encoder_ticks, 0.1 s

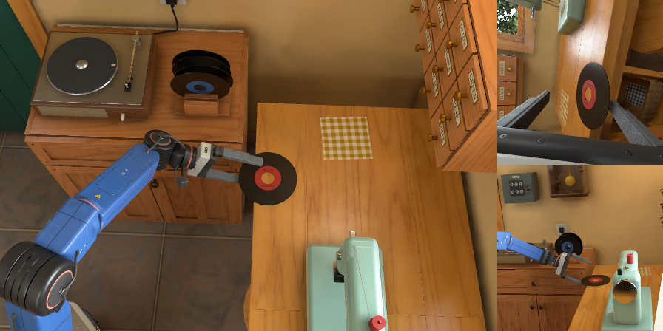R joints -24 19 103 -81 62 25, 1064 14 808, 65 -67 -37, -26 26 -93, 128. Camera 631 -438 2131, 30 32 -90, 73 -68 1
1779,2259,3215,1130,2755,2332,128

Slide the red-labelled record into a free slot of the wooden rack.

1788,2263,3212,1126,2747,2332,128
